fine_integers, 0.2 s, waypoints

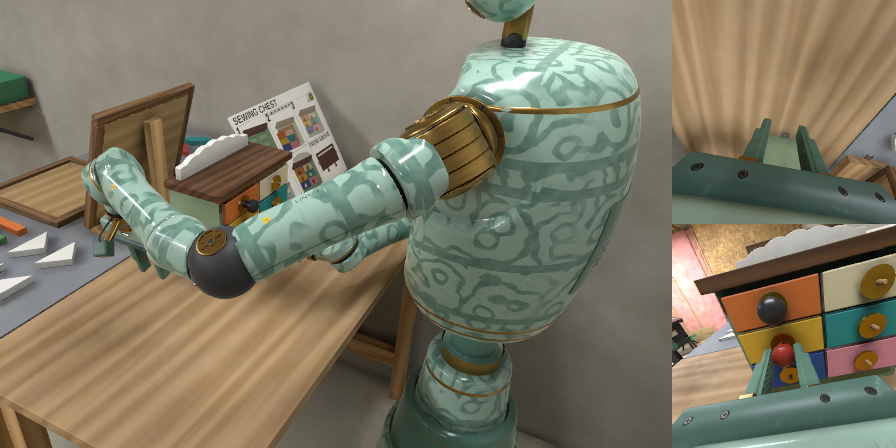R 474 101 124, 99 7 -10, 7 -100 0, 28. L 521 338 143, 2 -26 -97, 100 8 0, 35. Base. Camera -162 887 716, 43 -76 -49, -86 -51 5
47380,10084,12410,-22971,-878,-20691,2764,52095,33810,14337,19939,21585,-2624,3540,0,0,0

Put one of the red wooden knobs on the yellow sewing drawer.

47698,10103,12373,-23073,-942,-20642,0,52067,33779,14365,19942,21586,-2619,3540,10,2,0
